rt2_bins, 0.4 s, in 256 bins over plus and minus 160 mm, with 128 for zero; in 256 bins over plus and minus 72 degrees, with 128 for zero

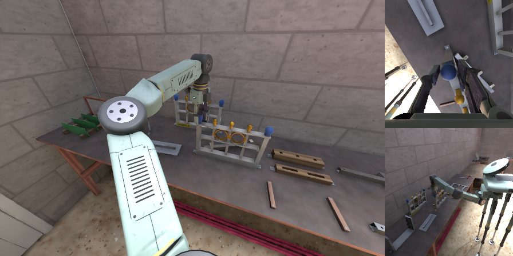R 800 11 237, 0 0 -100, 82 -57 0, 40. Base. Head 4 35. Camera 244 6 558, 82 6 -57, 7 -100 0

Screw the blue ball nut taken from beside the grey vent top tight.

0 128 128 128 128 128 211 169 128 128 128 128 128
